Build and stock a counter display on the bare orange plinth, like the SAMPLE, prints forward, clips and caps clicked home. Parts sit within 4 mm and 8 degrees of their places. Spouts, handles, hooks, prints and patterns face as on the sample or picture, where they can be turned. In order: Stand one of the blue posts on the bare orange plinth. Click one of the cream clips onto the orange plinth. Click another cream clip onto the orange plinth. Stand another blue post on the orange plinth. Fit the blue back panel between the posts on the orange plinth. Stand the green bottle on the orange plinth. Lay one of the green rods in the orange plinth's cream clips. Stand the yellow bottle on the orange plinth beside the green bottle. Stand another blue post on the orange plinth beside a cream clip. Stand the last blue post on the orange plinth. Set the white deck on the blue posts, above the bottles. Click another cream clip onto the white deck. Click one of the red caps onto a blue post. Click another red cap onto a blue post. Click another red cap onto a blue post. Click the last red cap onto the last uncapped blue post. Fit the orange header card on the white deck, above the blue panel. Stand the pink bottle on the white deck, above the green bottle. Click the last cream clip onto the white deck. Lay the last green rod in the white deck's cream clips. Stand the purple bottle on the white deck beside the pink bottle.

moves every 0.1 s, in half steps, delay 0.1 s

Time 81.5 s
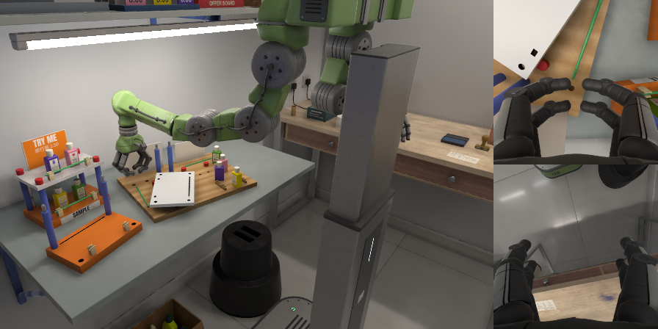C526 R664638622500600500440500580126t518426647i518574647m482574647r482426647e607593573 L406650536500600500428500430014t518515630i518486631m482486631r482515630e476593503

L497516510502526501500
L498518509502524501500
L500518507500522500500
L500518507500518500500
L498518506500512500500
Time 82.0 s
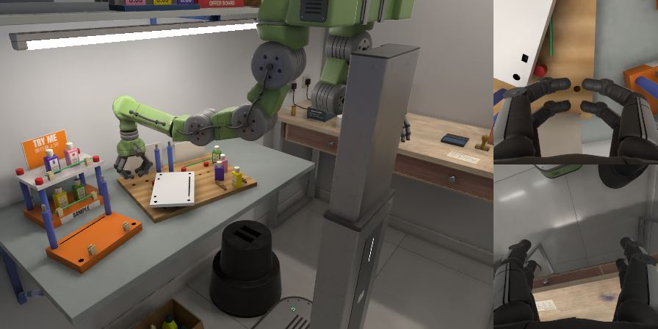C526 R664638621500600500440500580126t518426647i518574647m482574647r482426647e607593573 L406655539500600500415500447014t518515630i518486631m482486631r482515630e475593505

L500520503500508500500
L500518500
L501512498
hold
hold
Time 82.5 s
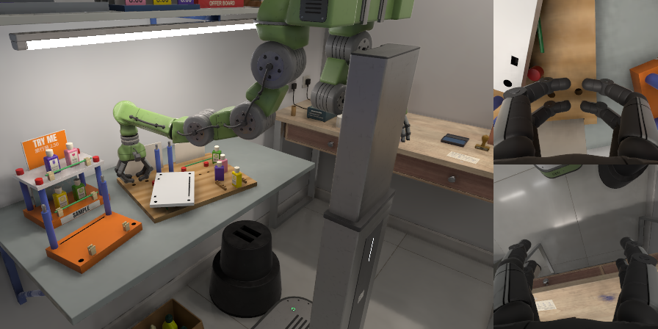C526 R664638622500600500440500580126t518426647i518574647m482574647r482426647e607593573 L405659539500600500413500450014t518515630i518486631m482486631r482515630e474594505

hold
L501486498
L498474499
L493470502
L488474506
L483474512
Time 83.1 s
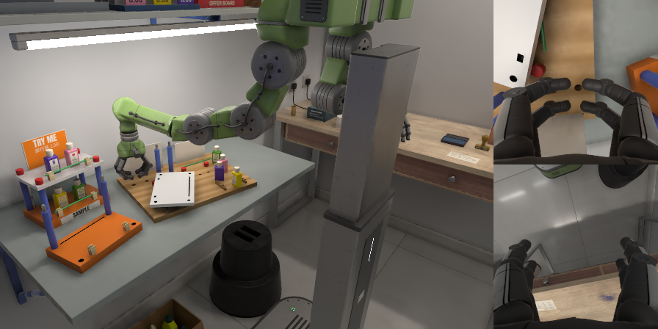C526 R664638621500600500440500580126t518426647i518574647m482574647r482426647e607593573 L404654540500600500413500450014t518515630i518486631m482486631r482515630e473591506

L483476512
L490484507
hold
hold
hold
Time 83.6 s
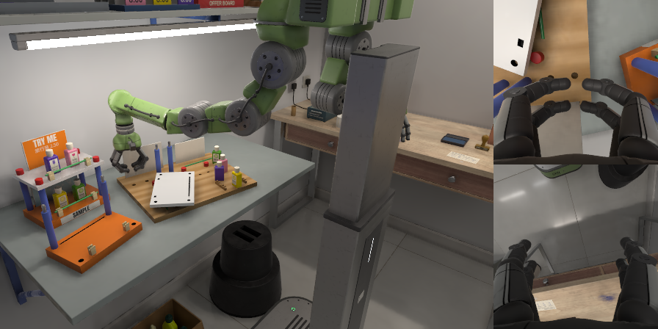C526 R664638622500600500440500580126t518426647i518574647m482574647r482426647e607593573 L401650542500600500413500450014t518515630i518486631m482486631r482515630e470588507

hold
hold
Lt500506506i500493506m500493506r500507506
Lt500523516i500475516m500475516r500525516
Lt500542517i500459517m500459517r500540517
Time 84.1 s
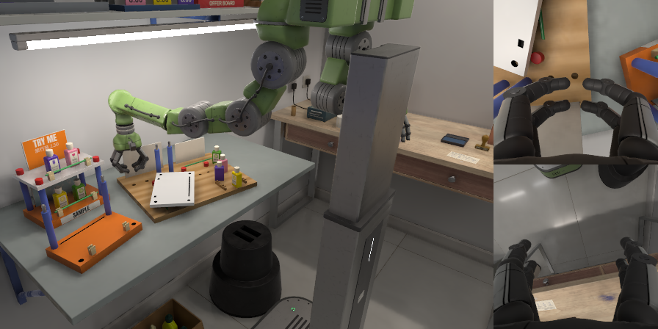C526 R664638622500600500440500580126t518426647i518574647m482574647r482426647e607593573 L401650542500600500413500450028t518522637i518478637m482478638r482522637e470588507

Lt500546510i500453510m500453510r500547510
Lt500535501i500466502m500466502
Lt500521498i500477498m500477498r500523498
Li500489498m500489498
hold
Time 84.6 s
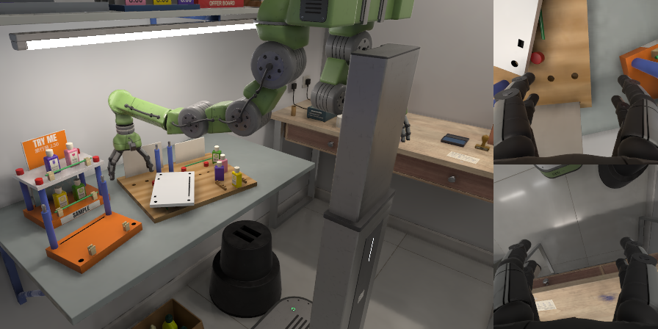C526 R664638621500600500440500580126t518426647i518574647m482574647r482426647e607593573 L402650542500600500413500450126t518573647i518427647m482427647r482572647e470588507

L501496498t500495500i500502500m500502500r500497500
L500488497500494500500t500486500i500509500m500508500r500490500
L498480496500488500500i500512500m500511500r500488500
L498474496500486500500t500490499i500511499m500510499r500489499
L501474496500486500500t500494499i500510499m500510499r500489499
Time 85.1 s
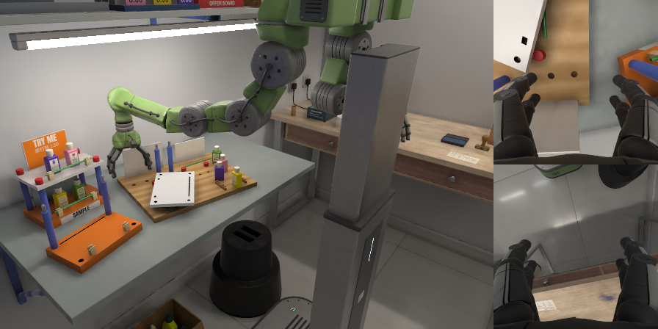C526 R664638622500600500440500580126t518426647i518574647m482574647r482426647e607593573 L401647542500600500417500444106t518560647i518438647m482437647r482561647e470587507

L501474496500484500500t500496500i500511500m500511500r500489500
L500472497500482500500t500496500i500512500m500512500r500488500
L500472500500482500500t500495500i500512500m500512500r500487500
L502474501500482500500t500493500i500512500m500512500r500488500
L503474502500482500500t500492500i500512500m500512500r500488500
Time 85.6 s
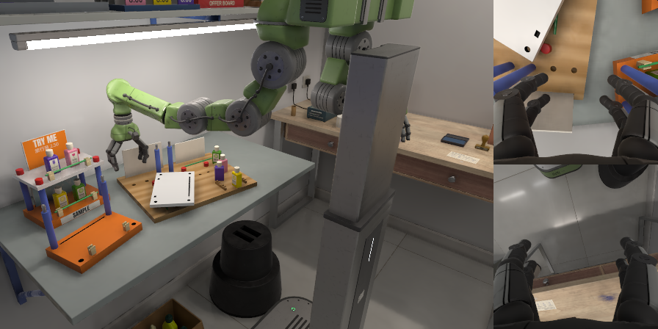C526 R664638621500600500440500580126t518426647i518574647m482574647r482426647e607593573 L401640542500600500427500432081t518552646i518455647m482454647r482544646e470585508

L505474504500480500500t500492500i500512500m500512500r500488500
L506474505500478500500t500491500i500512500m500512500r500488500
L507476508500476500500t500491500i500512500m500512500r500488500
L508478509500476500500t500490500i500512500m500512500r500488500
L507478510500476500500t500488500i500510500m500511500r500495500
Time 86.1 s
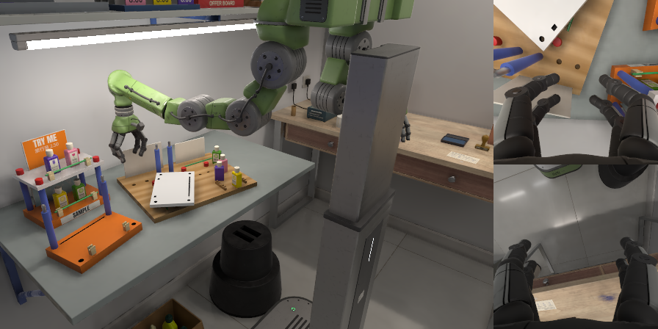C526 R664638621500600500440500580126t518426647i518574647m482574647r482426647e607593573 L402634544500600500443500418051t518539647i518472647m482471647r482527646e470583509

L509480512500474500500t500488500i500505500m500505500r500495500
L509480514500472500500t500488500i500504500m500504500r500497500
L509484517500472500500t500498500i500505499m500505499r500495499
L507484518500474500500t500491497i500518494m500518494r500482494
L507486518500472500500t500496500i500501500m500501500r500499500
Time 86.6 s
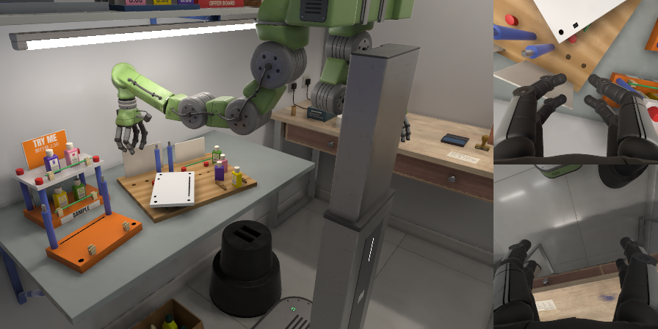C526 R664638622500600500440500580126t518426647i518574647m482574647r482426647e607593573 L404629549500600500465500406027t518526646i518482645m482482646r482518645e470582511

L505486519500472500500t500492498i500507498m500507498r500493498
L505488519500472500500t500487496i500512495m500512495r500488495
L504488521500472500500t500501501i500494502m500494502r500506502
L504492521501472498500i500490503
L503492522503472500500
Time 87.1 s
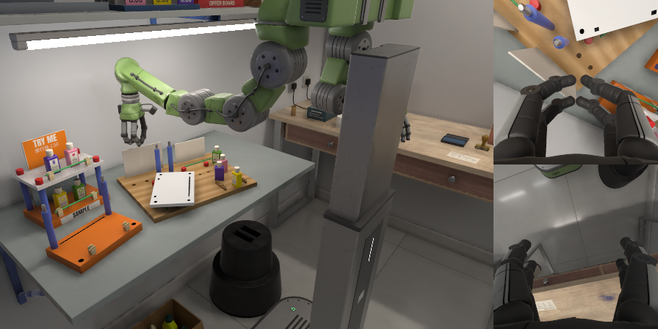C526 R664638622500600500440500580126t518426647i518574647m482574647r482426647e607593573 L405626555500600499490499400017t518519645i518485645m482485645r482515645e469580515

L503492522500472500500t500503501
L503492522500472500500m500498500
L503496522500470500500
L505496524500470500500
L506496522500468500500
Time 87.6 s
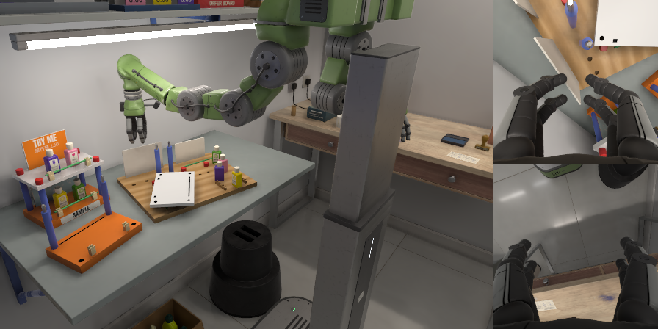C526 R664638622500600500440500580126t518426647i518574647m482574647r482426647e607593573 L406625562501600499518499402026t518522647i518479646m482479647r482521647e468579519

L507498520502468501500
L510502520502468501500
L511502521500466500500
L511504518500466500500
L514508515502468501500
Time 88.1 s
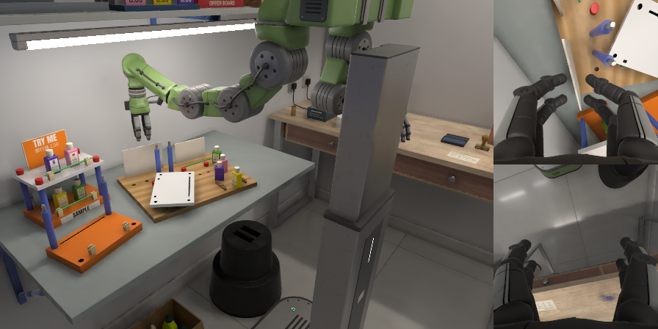C526 R664638622500600500440500580126t518426647i518574647m482574647r482426647e607593573 L408626568501600499547499412026t518522646i518479646m482479647r482521647e468579523

L513512512502474501500
L513516510500478500500
L508520506500486500500
L504520501502494501500
L502514497
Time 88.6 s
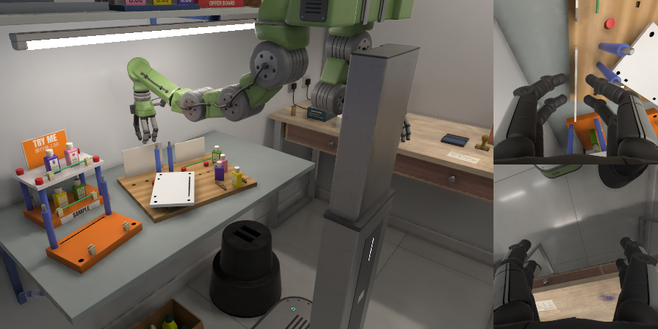C526 R664638622500600500440500580126t518426647i518574647m482574647r482426647e607593573 L411631571500600500561500421026t518522647i518479646m482479647r482521647e470582524

hold
L500498497500500500500
hold
hold
hold
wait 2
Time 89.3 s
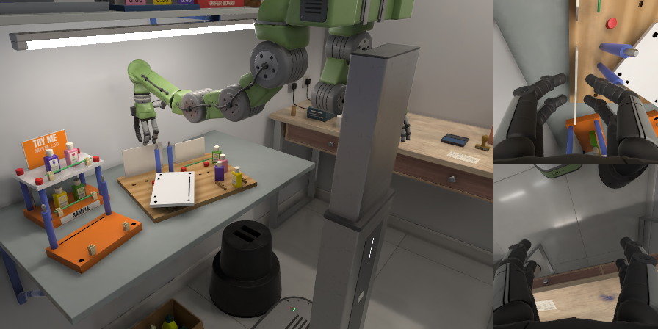C526 R664638622500600500440500580126t518426647i518574647m482574647r482426647e607593573 L411631571500600500561500421026t518522647i518479646m482479647r482521647e470583524

L501498496
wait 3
L501516496t500495500i500505500m500505500r500495500
L501534496
L501542496t500495500i500505500m500505500r500495500
L500538497t500498499i500503499m500504499r500496499
L500524497t500491497i500513495m500513495r500486495
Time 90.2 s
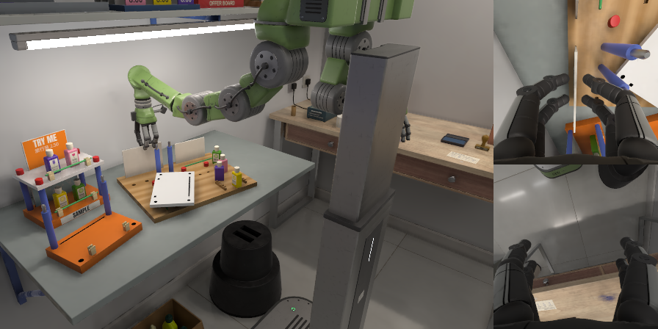C526 R664638622500600500440500580126t518426647i518574647m482574647r482426647e607593573 L411638571500600500561500421017t518516646i518484647m482484647r482516647e471585523

Lt500498499i500503499m500503499r500497499
Lt500493498i500510497m500510497r500490497
Lt500490496i500514494m500514494r500486494
Lt500489496i500515493m500515493r500485493
Lt500486493i500522488m500522488r500477487
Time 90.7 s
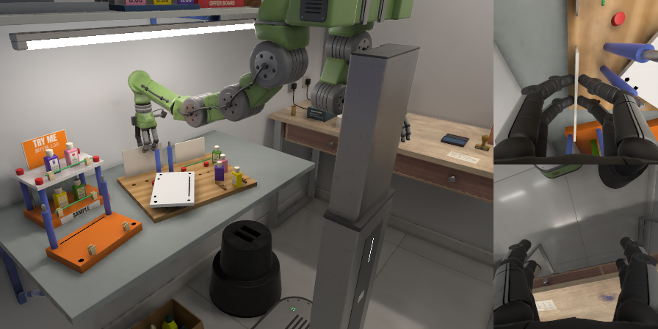C526 R664638622500600500440500580126t518426647i518574647m482574647r482426647e607593573 L411640571500600500561500421000t518508644i518493644m482493644r482508644e471586523

Lt500483491i500526484m500526484r500473483
Lt500484491i500525485
Lm500525485
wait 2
L502478497
L501456496500502500500
L493450490500510500500
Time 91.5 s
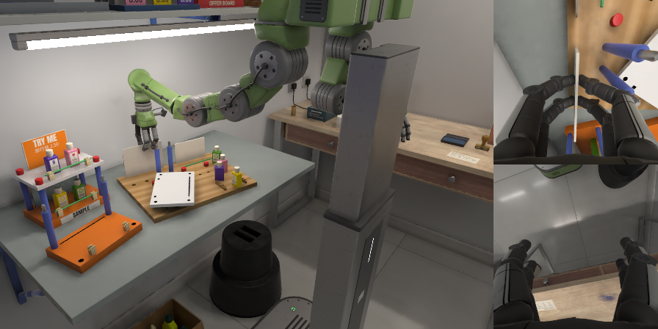C526 R664638622500600500440500580126t518426647i518574647m482574647r482426647e607593573 L411636571500600500561500421000t518507643i518494643m482494643r482507644e471585523

L487456480500520500500
L477466467500540500500
L468476453500560503500
L466484436500582503500
L470490424499598502500
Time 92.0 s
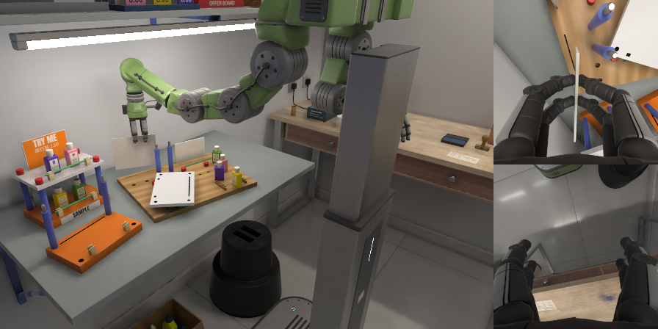C526 R664638622500600500440500580126t518426647i518574647m482574647r482426647e607593573 L404628561499600501521501402000t518507644i518494643m482494643r482507644e467582518

L482492421499606502500
L494492418497608500500
L501490413497608500500
L503488410498606499500
L496488406498600499500
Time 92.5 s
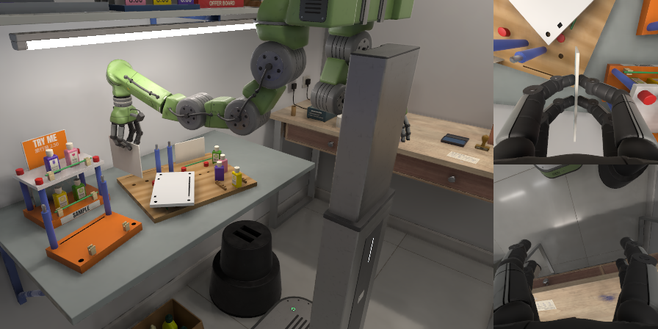C526 R664638621500600500440500580126t518426647i518574647m482574647r482426647e607593573 L401626539499600501431500428000t518507644i518494643m482494643r482507644e470582506

L485488401497592500500
L469488391496582502500
L457488382497574500500
L452492375499564502500
L456496373499556502500
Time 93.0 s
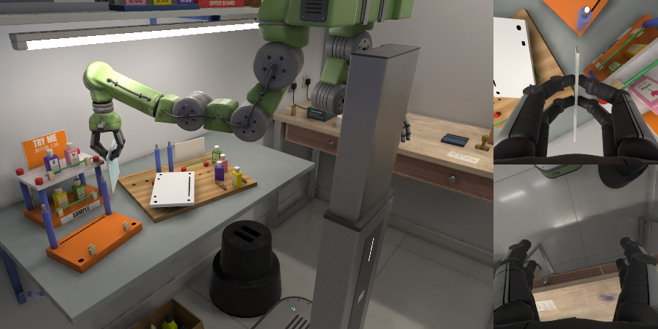C526 R664638622500600500440500580126t518426647i518574647m482574647r482426647e607593573 L393623510498600501400499493000t518507644i518494643m482494643r482507644e467577493

L462502371499550502500
L470506371497548500500
L477512372498546499500
L482516375498542499500
L489520396500534500500
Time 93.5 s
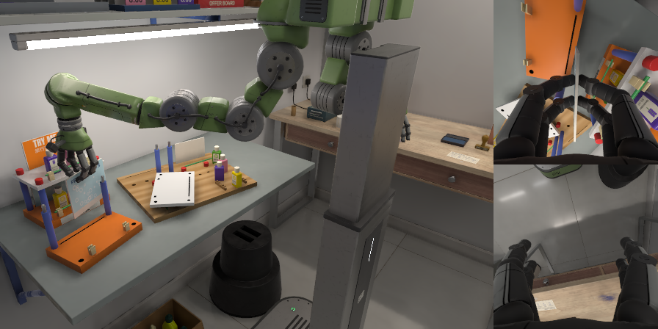C526 R664638621500600500440500580126t518426647i518574647m482574647r482426647e607593573 L385626476500600501407500536000t518507644i518494643m482494643r482507644e461572478

L494520422499526502500
L498522456497516500500
L502524481
L502516494
hold
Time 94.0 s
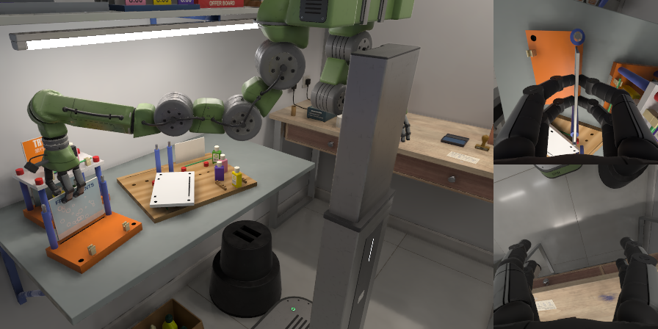C526 R664638621500600500440500580126t518426647i518574647m482574647r482426647e607593573 L383632464500600500412500547000t518507644i518494643m482494643r482507644e460573473

hold
hold
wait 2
L503498502
hold
L503496502
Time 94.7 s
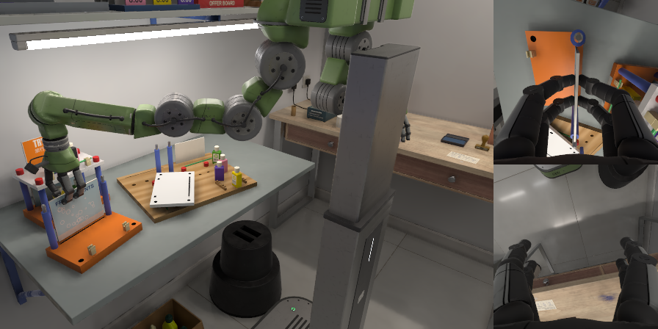C526 R664638621500600500440500580126t518426647i518574647m482574647r482426647e607593573 L383632464500600500412500547000t518507644i518494643m482494643r482507644e460573473

hold
L503498500
hold
L501502498503500500500
L502504497507500500500
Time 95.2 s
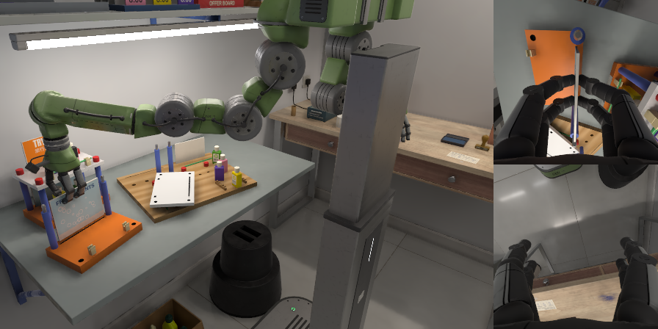C526 R664638621500600500440500580126t518426647i518574647m482574647r482426647e607593573 L383632465500600500412500547000t518507644i518494643m482494643r482507644e460573473

L502508497508500499500
L502506497506500499500
L502504497
L501502498
L499500502
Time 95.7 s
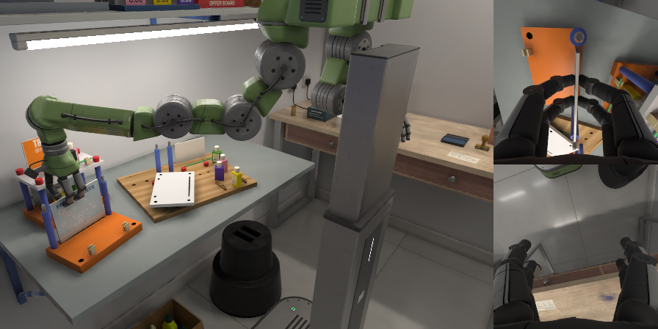C526 R664638621500600500440500580126t518426647i518574647m482574647r482426647e607593573 L383634464501600504412499547000t518507644i518494643m482494643r482507644e459574471

L503498500
L507500498
hold
L500498500
L500498500
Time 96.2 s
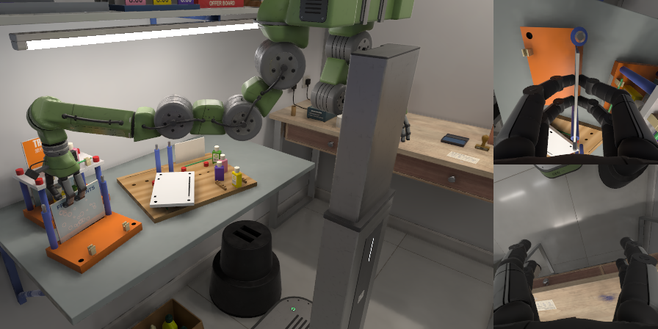C526 R664638621500600500440500580126t518426647i518574647m482574647r482426647e607593573 L383635464501600504412498547000t518507644i518494643m482494643r482507644e460574471

L504498498
L504500498
L500500500
L502500501
L506500499
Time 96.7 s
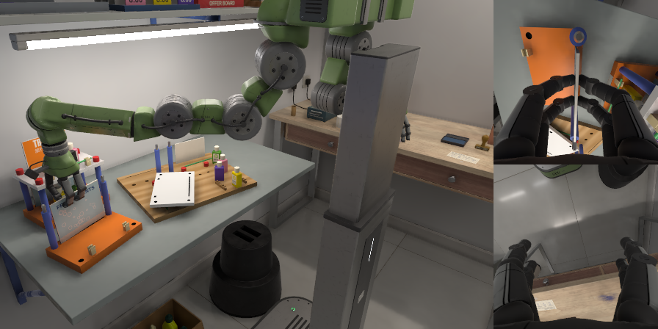C526 R664638621500600500440500580126t518426647i518574647m482574647r482426647e607593573 L383635465501600504412499547000t518507643i518494643m482494643r482507644e459574471

L504500498
L498500499
L501500498
L505500496
L504500498
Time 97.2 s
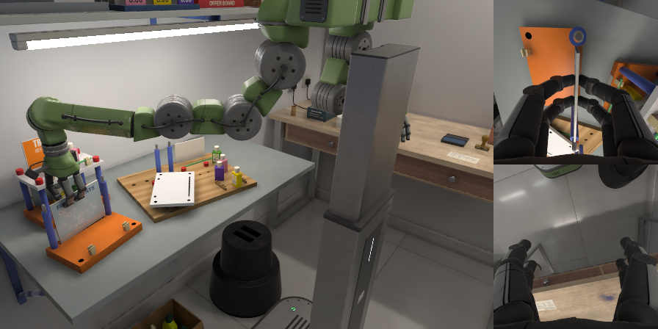C526 R664638621500600500440500580126t518426647i518574647m482574647r482426647e607593573 L384635464501600504412499547000t518507643i518494643m482494643r482507643e460574471

L499500502
L498502499
L499502494
L502504494
L502506497499500502500
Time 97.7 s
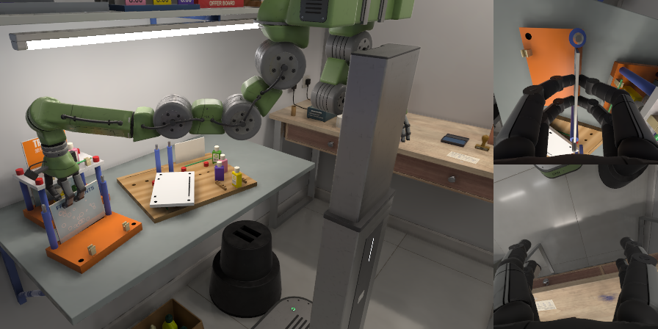C526 R664638621500600500440500580126t518426647i518574647m482574647r482426647e607593573 L383635464501600504412499547000t518507643i518494643m482494643r482507643e459574471

L503508500
L504512501497500500500
L506516502497500500500
L504520501
L504522501499500502500
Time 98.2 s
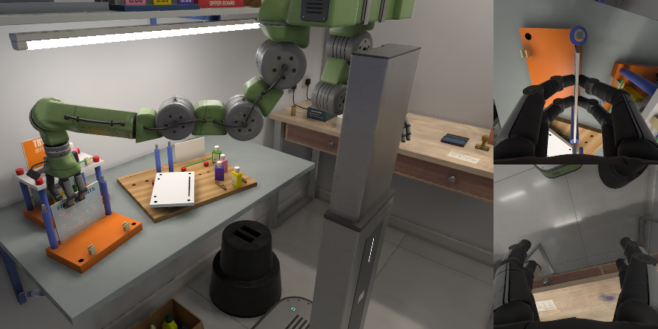C526 R664638621500600500440500580126t518426647i518574647m482574647r482426647e607593573 L384636464499600503412498547000t518507643i518494643m482494643r482507643e460576472

L501500498500500500500
hold
hold
hold
hold
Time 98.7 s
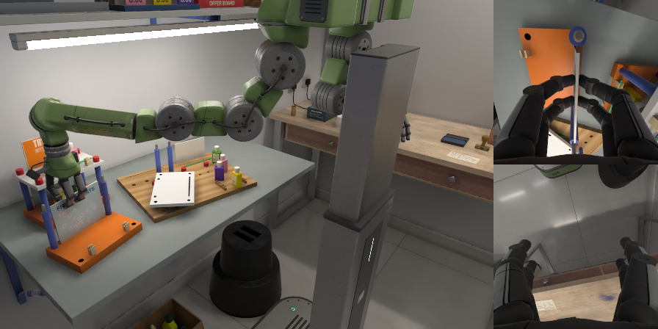C526 R664638621500600500440500580126t518426647i518574647m482574647r482426647e607593573 L383636465499600503412498547000t518507643i518494643m482494643r482507643e460576472

hold
L504488501
L503480502497500500500
L502480501
hold
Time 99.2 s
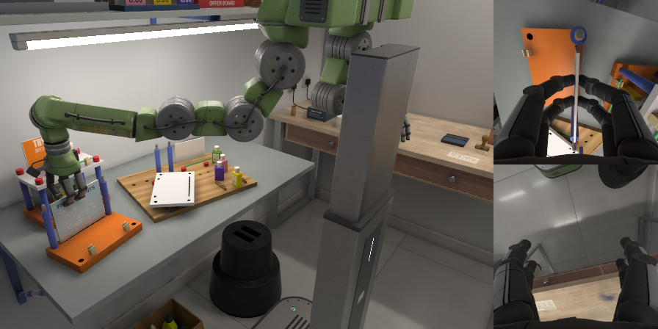C526 R664638621500600500440500580126t518426647i518574647m482574647r482426647e607593573 L383633465499600501412498547000t518507643i518494643m482494643r482507643e461575472

L504496501
hold
hold
L500500497503498500500
L498502496504498498500
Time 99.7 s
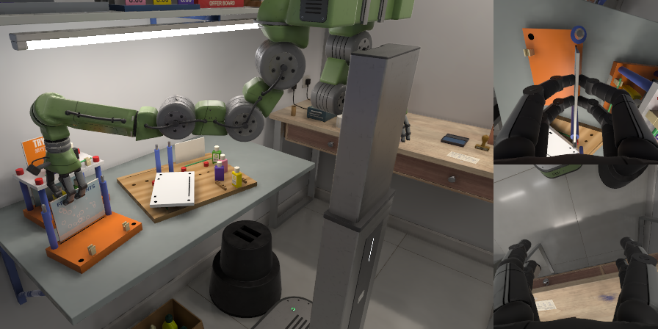C526 R664638621500600500440500580126t518426647i518574647m482574647r482426647e607593573 L384633465499600502412498547000t518507643i518494643m482494643r482507643e461575472

hold
L501502498
hold
L502500501
L503498500
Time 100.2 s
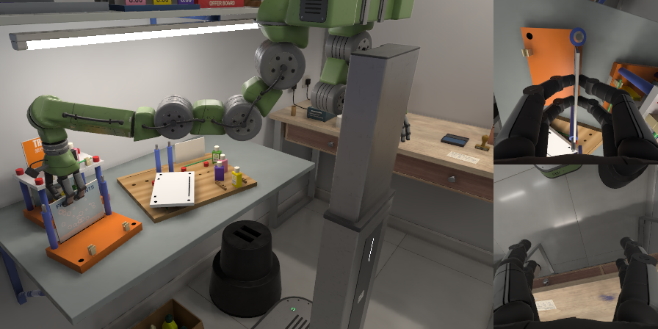C526 R664638621500600500440500580126t518426647i518574647m482574647r482426647e607593573 L383634465500600503411499546000t518507643i518494643m482494643r482507643e460575472

L507498498
L504498498
L499500502
L500500500
L507498498
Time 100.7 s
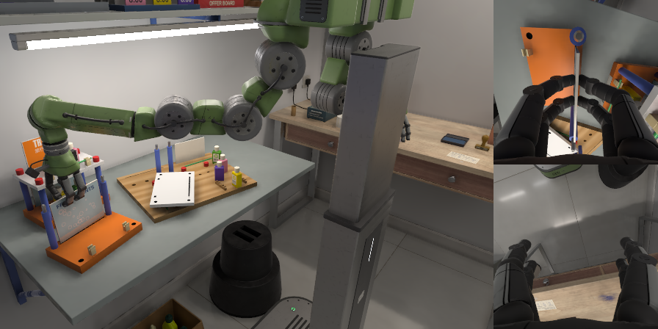C526 R664638621500600500440500580126t518426647i518574647m482574647r482426647e607593573 L383634465500600503411499546000t518507643i518494643m482494643r482507643e460575472

L504498498
L499498502t500484491i500524486r500474485
L503498500
L507498498
L504500498
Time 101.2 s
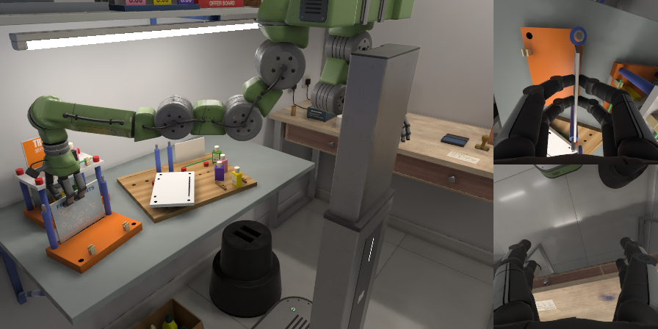C526 R664638621500600500440500580126t518426647i518574647m482574647r482426647e607593573 L384634464500600503411498546000t518507643i518494643m482494643r482507644e460575472

L497500500
L500498500
L507498498
L504498498
L499498502
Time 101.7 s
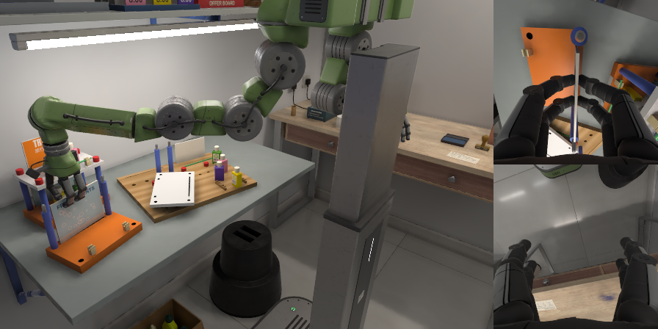C526 R664638621500600500440500580126t518426647i518574647m482574647r482426647e607593573 L383635464500600503411498546000t518507643i518494643m482494643r482507644e460575472

L502500501
L507500498
L504500498
L497500500
L500500500
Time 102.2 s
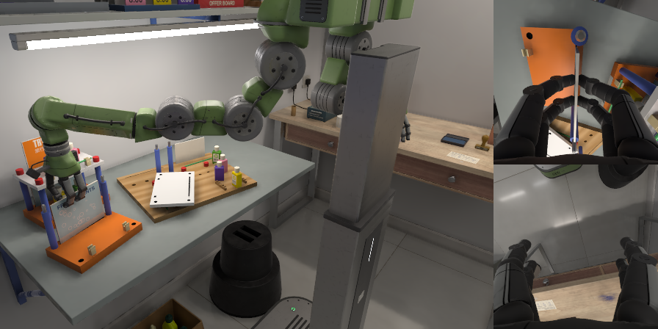C526 R664638621500600500440500580126t518426647i518574647m482574647r482426647e607593573 L383635465500600503411498546000t518507643i518494643m482494643r482507644e460575472

L506500495
L505500494
L499500494
L498502496
L498504499
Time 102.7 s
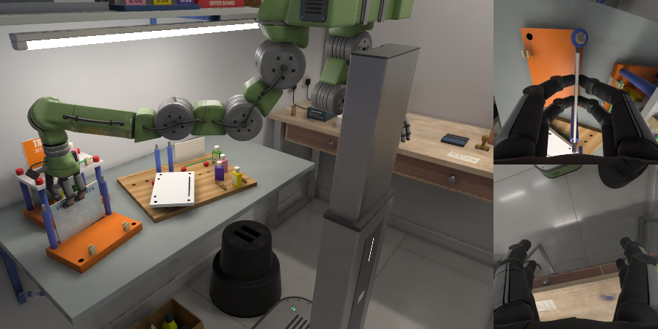C526 R664638621500600500440500580126t518426647i518574647m482574647r482426647e607593573 L383635464500600503411498546000t518507643i518494643m482494643r482507644e460575471

L502508501499500502500
L504512501
L506516502497500500500
L504518501497500500500
L503522502
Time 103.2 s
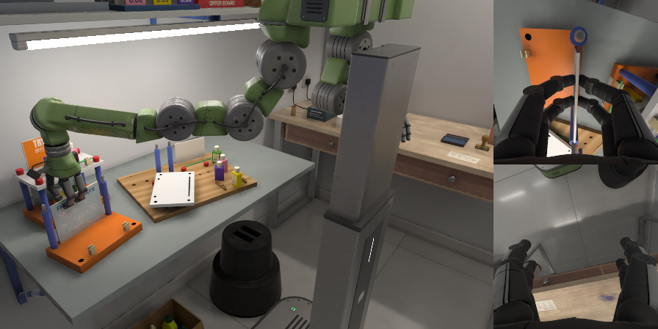C526 R664638621500600500440500580126t518426647i518574647m482574647r482426647e607593573 L383636464498600502412498547000t518507643i518494643m482494643r482507643e460576472

L498500499500500500500
L502498501
hold
hold
hold
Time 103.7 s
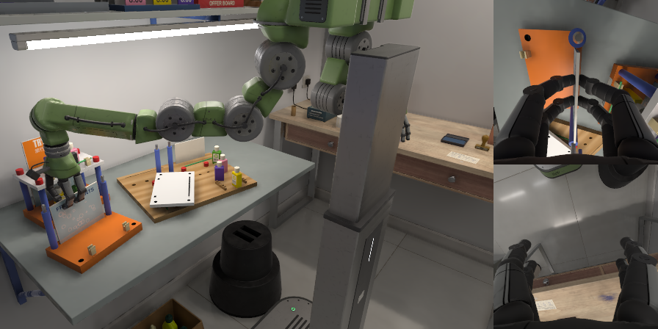C526 R664638621500600500440500580126t518426647i518574647m482574647r482426647e607593573 L383636464498600502412498547000t518508644i518494643m482494643r482507643e461576472

hold
L506488502
L506478505
L503478502497500500500
hold
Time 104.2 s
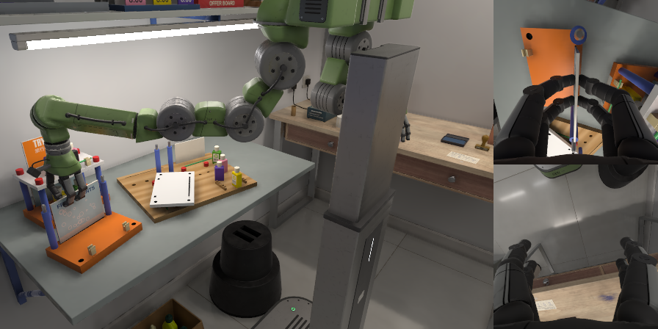C526 R664638621500600500440500580126t518426647i518574647m482574647r482426647e607593573 L383633465498600501412498547000t518507643i518494643m482494643r482507644e461576473

hold
hold
hold
hold
hold
hold
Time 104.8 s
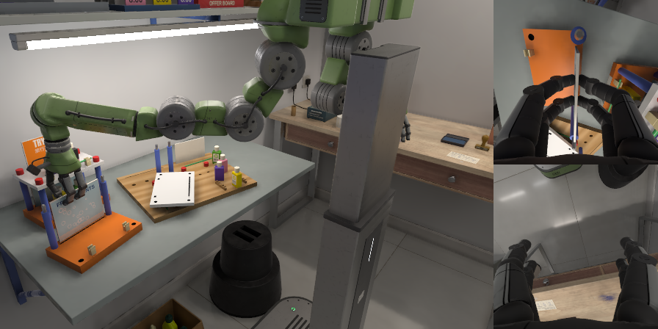C526 R664638621500600500440500580126t518426647i518574647m482574647r482426647e607593573 L384633465499600501412499547000t518507643i518494643m482494643r482507644e461575473

hold
L501498498503500500500
L497500498506500499500
L497500498507500498500
L500502497
L500500500502500501500
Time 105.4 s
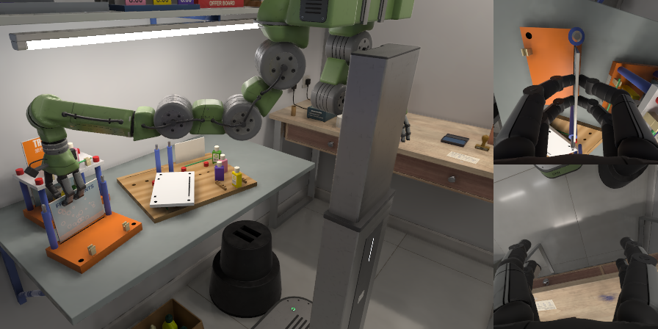C526 R664638621500600500440500580126t518426647i518574647m482574647r482426647e607593573 L383634465500600504412498547000t518507643i518494643m482494643r482507644e459574471

L499500502
L502498501
L507500498
L509500494
L504498498
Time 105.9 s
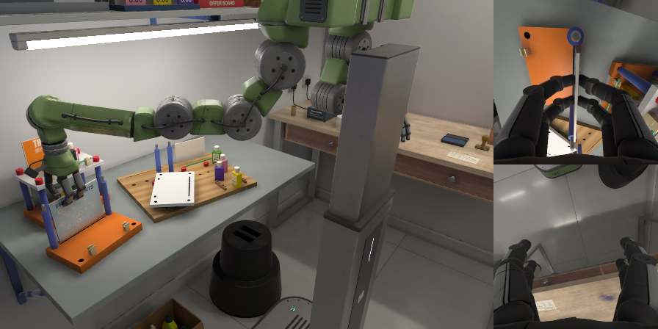C526 R664638621500600500440500580126t518426647i518574647m482574647r482426647e607593573 L383634465499600504412498547000t518507643i518494643m482494643r482507644e460575471

L496498502
hold
L504498498
L508498496
L504498498
